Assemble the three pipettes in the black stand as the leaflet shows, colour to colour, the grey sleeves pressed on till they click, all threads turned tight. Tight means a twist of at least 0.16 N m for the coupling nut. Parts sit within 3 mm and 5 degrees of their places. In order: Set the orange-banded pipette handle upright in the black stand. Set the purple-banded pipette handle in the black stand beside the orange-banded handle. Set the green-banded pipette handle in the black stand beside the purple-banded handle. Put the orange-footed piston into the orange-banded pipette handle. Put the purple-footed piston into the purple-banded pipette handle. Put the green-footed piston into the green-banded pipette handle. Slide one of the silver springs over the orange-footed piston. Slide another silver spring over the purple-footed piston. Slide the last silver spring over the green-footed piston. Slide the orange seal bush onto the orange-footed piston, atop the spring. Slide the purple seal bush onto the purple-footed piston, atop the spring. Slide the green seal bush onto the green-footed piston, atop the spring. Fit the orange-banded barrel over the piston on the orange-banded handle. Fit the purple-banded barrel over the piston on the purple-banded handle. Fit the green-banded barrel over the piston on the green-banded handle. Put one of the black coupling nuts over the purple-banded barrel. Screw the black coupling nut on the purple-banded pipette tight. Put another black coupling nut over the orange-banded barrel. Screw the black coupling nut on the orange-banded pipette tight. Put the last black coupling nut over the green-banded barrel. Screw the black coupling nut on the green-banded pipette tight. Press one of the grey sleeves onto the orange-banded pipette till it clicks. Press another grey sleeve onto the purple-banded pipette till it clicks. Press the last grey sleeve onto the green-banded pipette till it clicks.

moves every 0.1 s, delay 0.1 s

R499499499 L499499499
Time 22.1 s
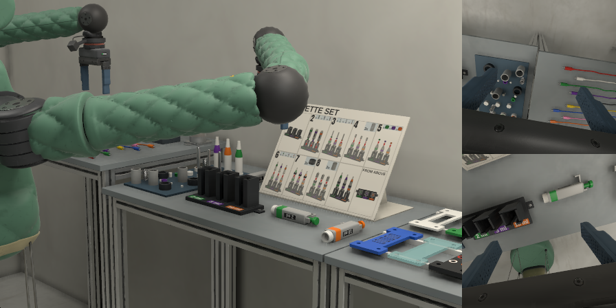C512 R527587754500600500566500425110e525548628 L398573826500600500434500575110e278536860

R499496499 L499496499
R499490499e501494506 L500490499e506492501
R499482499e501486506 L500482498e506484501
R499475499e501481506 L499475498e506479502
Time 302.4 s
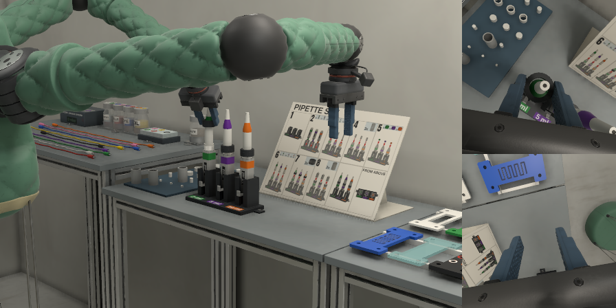C512 R567582694500600500430500429046e510521580 L485594797522582553592500462036e382498840

L499524500e513519499
L498519500
L498513500
hold
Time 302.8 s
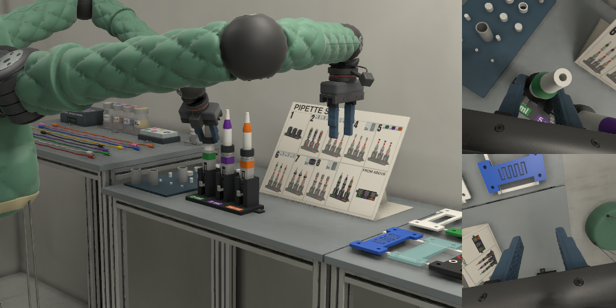C512 R567582694500600500430500429046e510521580 L485605797522582553592501462036e385504840

L498501500
hold
hold
L499501500500510500500
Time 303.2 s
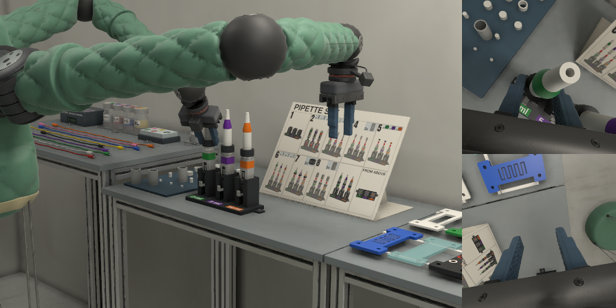C512 R567582694500600500430500429046e510521580 L485606796522582554592500462036e386505840

L500501500500522500500
L499501500499536500500e473502518
L499501500499547500500
L499501499499552500500
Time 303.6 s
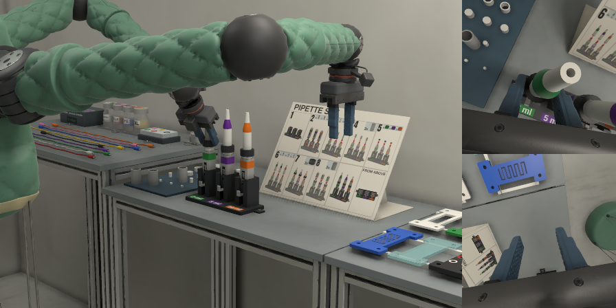C512 R567582694500600500430500429046e510521580 L486606796536582545578501437036e379504845

L499501499500552501500e461503521
L499501498500547501500
L499501498500541501500e483490504
L499501498500538501500e498471490
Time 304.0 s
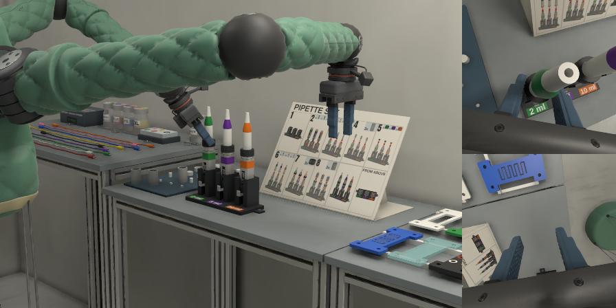C512 R567582694500600500430500429046e510521580 L486606795557582510517500402036e361504853

L498501499500532501500
L498501499500526500510
L498500500500516499508
hold
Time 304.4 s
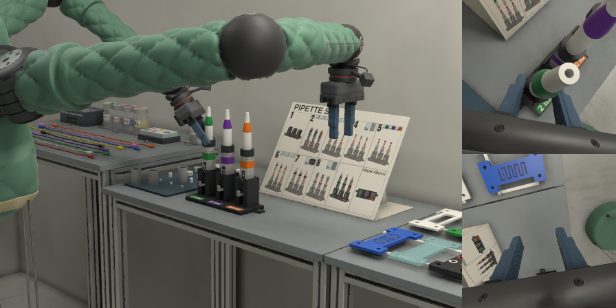C512 R567583694500600501430500429046e510521580 L486606795555582483471500404036e358495851

L499499500
L499498499501499500500
L498498499501491501500e506511502
L498499499500482501500e505519506
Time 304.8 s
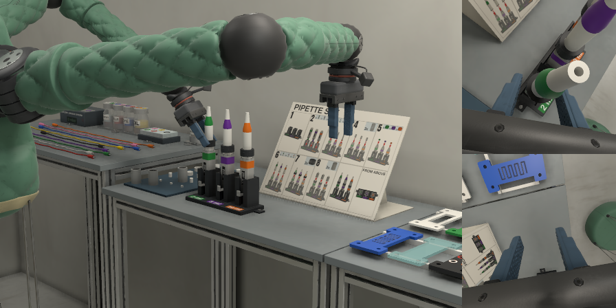C512 R567582694500600500430500429046e510521580 L486607795554582481466500406046e358495851

L497500500500473500500e504536512
L499498502500468499500e506550515
L498499503500464499500e515544508
L499498503500459499500
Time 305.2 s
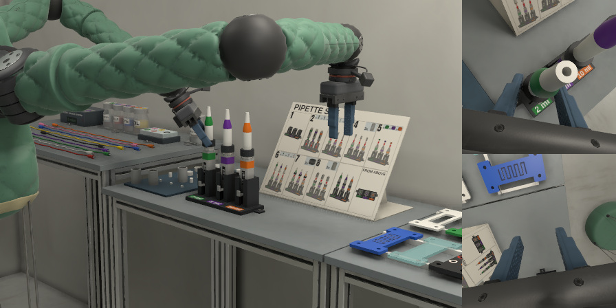C512 R567582694500600500430500429046e510521580 L486607795557582501501500400044e357508856

L499498501500452500500
L498498500500448500500
L497498500501446500500e555503472
L496499501501454500500
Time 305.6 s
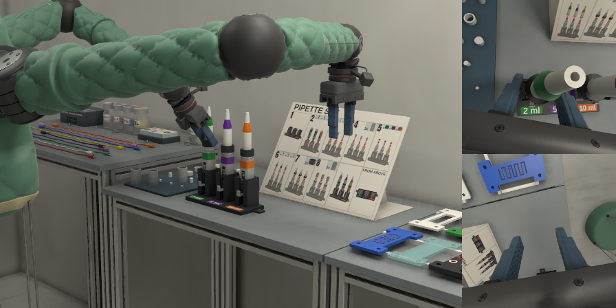C512 R567582694500600500430500429046e510521580 L486606796545582535562499421044e371514852

L497498500501466500487
L497499501500480500500
L497498501500492500500
hold
